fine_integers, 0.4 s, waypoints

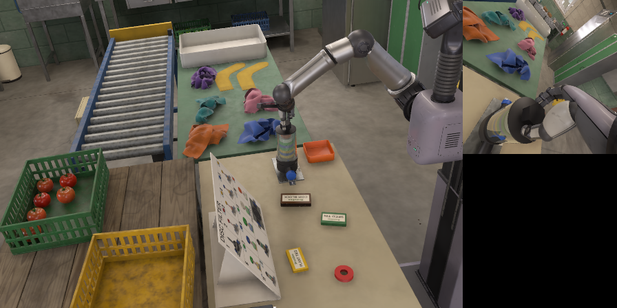R 494 -277 214, 1 0 -100, -35 -94 0, 46, tips 12 10 105, 20 69 105, 5 69 105, -8 34 55. Base. Camera 750 1170 1093, -2 -83 -56, -99 10 -10
49363,-27716,21438,-30883,5635,-120,4645,1230,967,10465,1957,6873,10512,506,6870,10489,-808,3378,5523,0,0,0

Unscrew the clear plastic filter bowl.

49293,-27513,21356,-24957,19046,12,3571,1225,1317,10469,1956,6179,10515,504,6233,10491,-879,3389,5487,75,-77,-3
